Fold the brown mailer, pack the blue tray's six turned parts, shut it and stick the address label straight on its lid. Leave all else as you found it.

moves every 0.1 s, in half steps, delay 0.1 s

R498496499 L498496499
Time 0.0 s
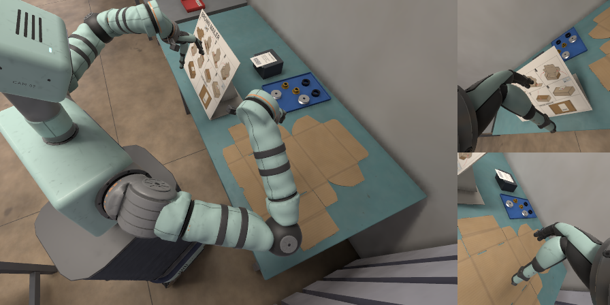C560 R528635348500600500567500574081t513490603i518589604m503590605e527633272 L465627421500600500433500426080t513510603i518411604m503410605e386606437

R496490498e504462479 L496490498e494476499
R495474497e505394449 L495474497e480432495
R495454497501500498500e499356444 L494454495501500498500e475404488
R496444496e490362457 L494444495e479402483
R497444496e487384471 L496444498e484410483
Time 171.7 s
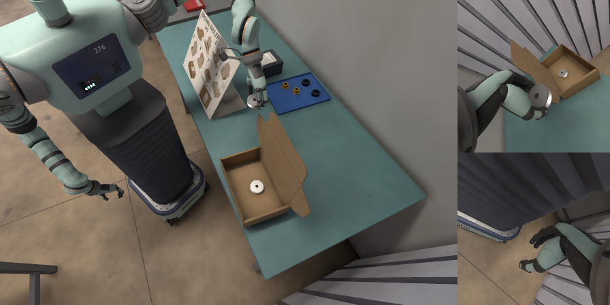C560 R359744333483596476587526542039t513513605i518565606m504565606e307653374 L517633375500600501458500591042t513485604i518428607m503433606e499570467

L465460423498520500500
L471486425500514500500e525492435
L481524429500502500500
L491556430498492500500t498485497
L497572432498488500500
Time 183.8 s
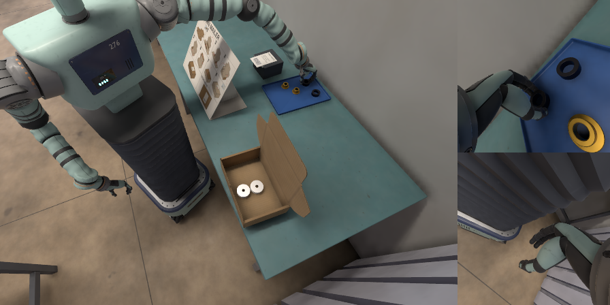C560 R368744338483596476587526541039t513513605i518565606m504565606e316653379 L594697466500600500406500466036t513486604i518438605m503437605e514606464

Lm500504500
Lm500504500
Lt500496500i500503500m500501500
Lt501491499i500507499
Lt501489499i500507499m500501499
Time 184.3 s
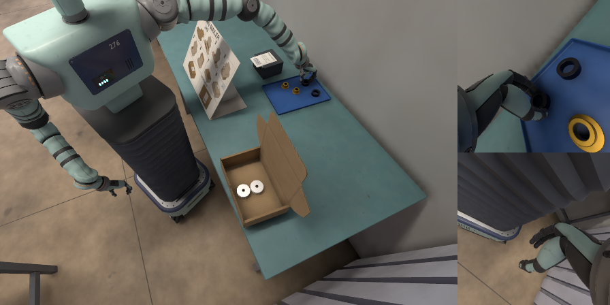C560 R368744338483596476587526541039t513513605i518565606m504565606e316653379 L594697466500600500406500466034t513487604i518439605m503440605e514606464

L496494500i500506499m500502499
Lt500489499i500507499m500503499
L498496500t500487498i499508498m500504499
hold
Lt501486498i499510498m500506499
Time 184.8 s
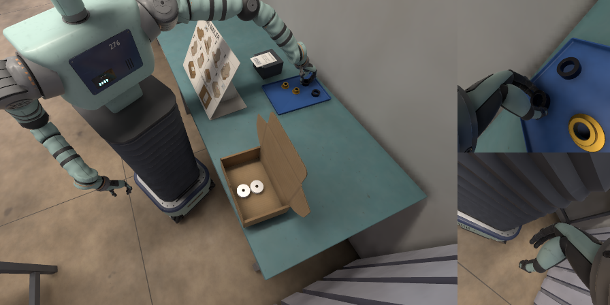C560 R368744338483596476587526541039t513513605i518565606m504565606e316653379 L593696466500600500406500466033t512485604i517439605m503440605e514606464

L498488500
L498474500
L496448498e501450512
L494418496
L479412479502510500500t501483496i500511497
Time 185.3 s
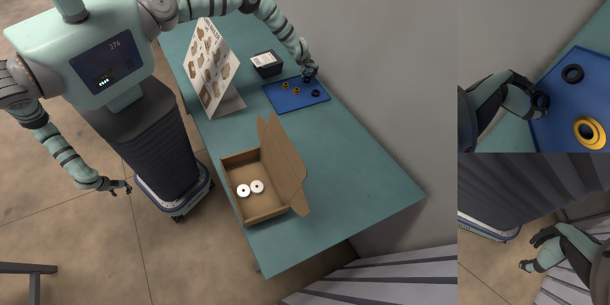C560 R368744338483596476587526541039t513513605i518565606m504565606e316653379 L593686465500600500406500466033t512486605i517440605m503441605e514596467

L455430450500524500500t501481496i500512497m501506498
L440448429500532502500t502480495i500513497m501507498
L436454421500536502500
L436454421498536502500
L436454421498536502500
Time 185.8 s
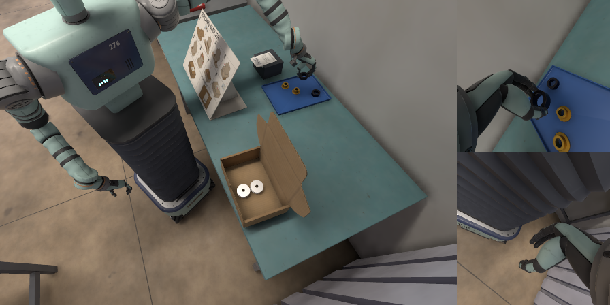C560 R368744338483596476587526541039t513513605i518565606m504565606e316653379 L579672448501600500400501494032t513485604i518440605m504440605e507581478

L436454421500538502500
L436456421500538502500
L436454421498536500500
L436454421498536500500
L436454421500536502500
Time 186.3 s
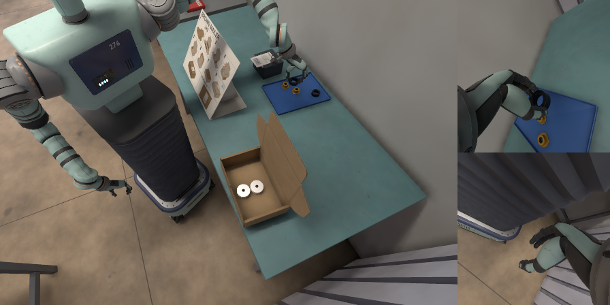C560 R368744338483596476587526541039t513513605i518565606m504565606e316653379 L562660427501600500404501528032t513485604i518440605m504440605e502575483

L436454421500536502500
L436454419500538502500
L438454421500538502500
L438454421498536502500
L436454421498536502500
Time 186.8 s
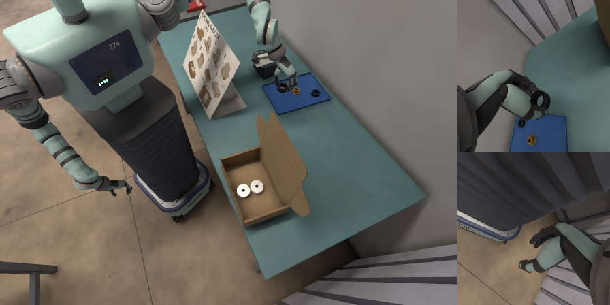C560 R368744338483596476587526541039t513513605i518565606m504565606e316653379 L546649406500600500419500558032t513485604i518440605m504440605e502573482

L436454421500536500500e515492475
L436454421500536500500e517488471
L436454421500538502500
L438454421500538502500
L438454421498536500500
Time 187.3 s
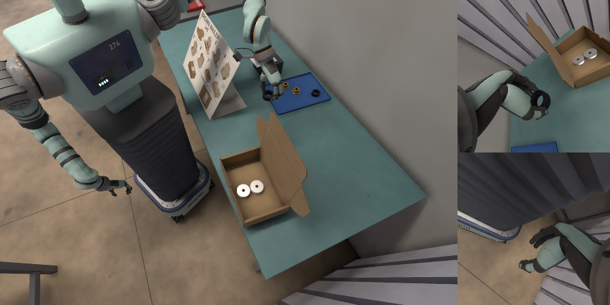C560 R368744338483596476587526541039t513513605i518565606m504565606e316653379 L529637384500600500443500582032t513485604i518440605m504440605e507571474

L438454423498536500500
L438454423500536502500
L436454423500536502500
L452474422498522500500
L482512425498500500500
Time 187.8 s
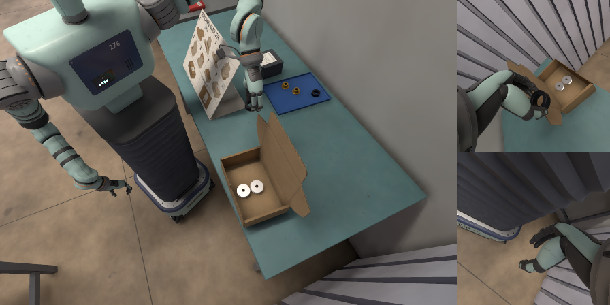C560 R368744338483596476587526541039t513513605i518565606m504565606e316653379 L513627361500600500470500595032t513485604i518440605m504440605e514569458

L504542424500482500500
L518558425500472500500e519520407
L522566425498468498500
L522568425498466498500
L524568425498466498500
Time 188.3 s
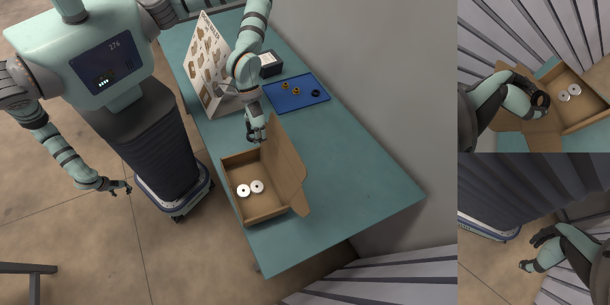C560 R368744338483596476587526541039t513513605i518565606m504565606e316653379 L517643342499600501449499586032t513485604i518440605m504440605e518576432

L524568427498466498500
L524568427498466498500
L524568427498466496500
L524568427498466496500
L524568427498466498500
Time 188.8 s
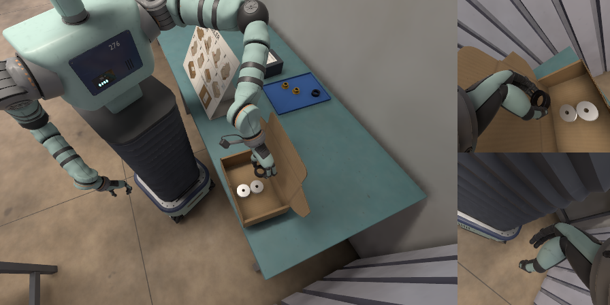C560 R368744338483596476587526541039t513513605i518565606m504565606e316653379 L524662321499600501425499566032t513485604i518440605m504440605e513591406

L519552445498474498500
L509524476498486496500
hold
hold
hold
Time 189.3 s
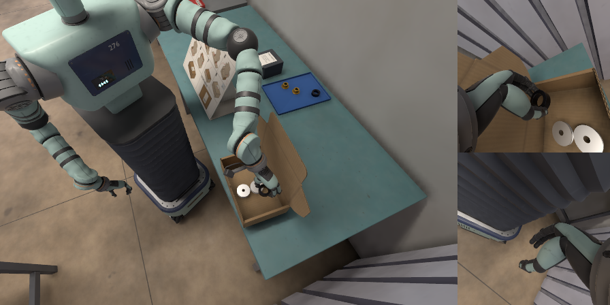C560 R368744338483596476587526541039t513513605i518565606m504565606e316653379 L526669313500600500418500557032t513485604i518440605m504440605e508597396

L502498502
L502520502
L502560502
L502584502e479552483
L500586504e475554481
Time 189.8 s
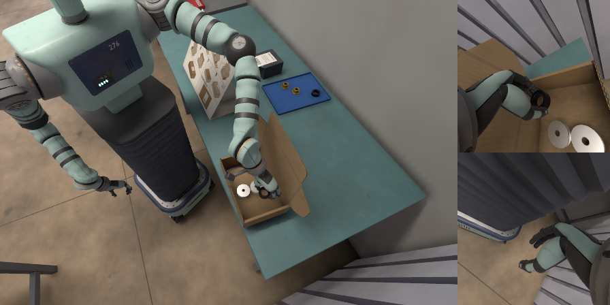C560 R368744338483596476587526541039t513513605i518565606m504565606e316653379 L527681313500600500417500556032t513485604i518440605m504440605e506605394

L500574504
L500560502
L498540502
L498522502
L500510502
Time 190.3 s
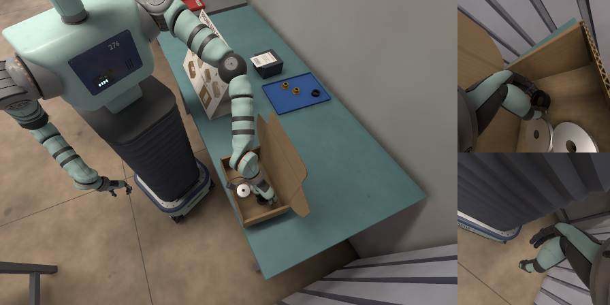C560 R368744338483596476587526541039t513513605i518565606m504565606e316653379 L527696314500600500418500557032t513485604i518440605m504440605e500615392

hold
hold
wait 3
L500496504
hold
hold
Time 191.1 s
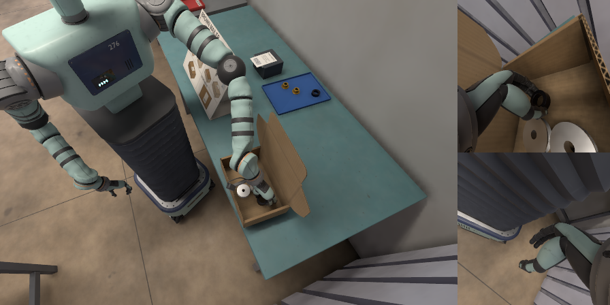C560 R368744338483596476587526541039t513513605i518565606m504565606e316653379 L527697314500600500418500557032t513485604i518440605m504440605e500616392

hold
Lt501490499i499507499m500504499
L500492502t501500500i500501500m500501500
L500484502t500501500i500499500m500499500
L498472502t500501500i500498500m500498500
L498448502t499501500i500498500m500497500
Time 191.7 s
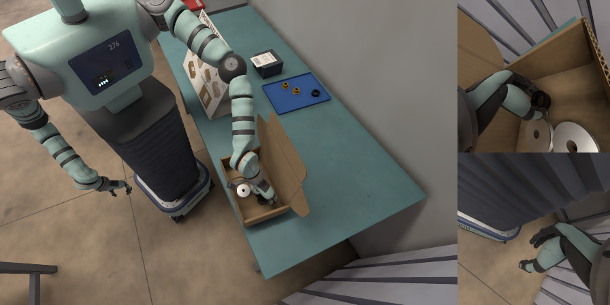C560 R368744338483596476587526541039t513513605i518565606m504565606e316653379 L527694314500600500417501556036t513487605i518438606m503439606e501614392

L498424502t500502500i500497500m500497500e525446511
L500408502t500507500i500491500m500490500e527434513
L498400504t500512500i500487500m500486500
L495400514502506502500t500514500i500484500m500484500
L493404526502514502500t500509500
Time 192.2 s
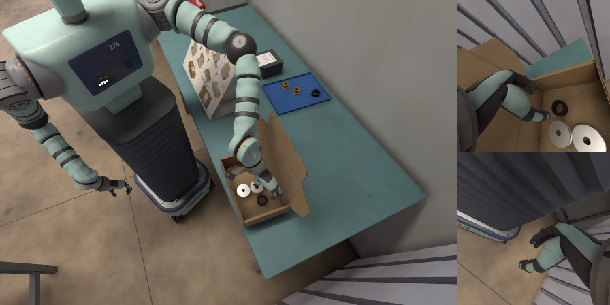C560 R368744338483596476587526541039t513513605i518565606m504565606e316653379 L527670315501600500419501558060t513498605i518425606m503425606e509597398

L490406537500520500500
L486408545500524500500
L484408547502526502500e521434561
L484410547502526502500
L484410547502526502500
